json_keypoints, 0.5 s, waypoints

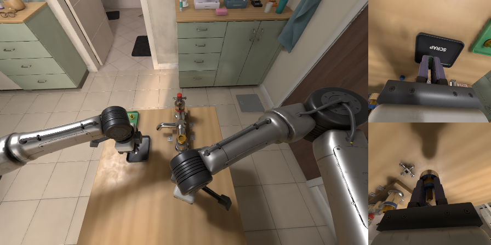R 313 -23 103, 0 0 -100, -91 41 0, 21. L 475 178 70, 0 0 -100, 100 1 0, 10. Base. Camera 231 -5 591, 56 -4 -83, -6 -100 0
{"right": {"points": [313.6, -23.2, 222.6, 331.9, -31.3, 102.5, 294.6, -14.5, 102.6]}, "left": {"points": [475.5, 177.6, 189.6, 490.2, 177.7, 69.5, 459.7, 177.5, 69.6]}, "base": [0.0, 0.0, 0.000]}

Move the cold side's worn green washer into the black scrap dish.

{"right": {"points": [313.5, -23.2, 223.1, 322.6, -27.1, 103.0, 303.7, -18.6, 103.1]}, "left": {"points": [474.9, 177.6, 165.2, 484.6, 177.7, 45.2, 464.4, 177.5, 45.3]}}
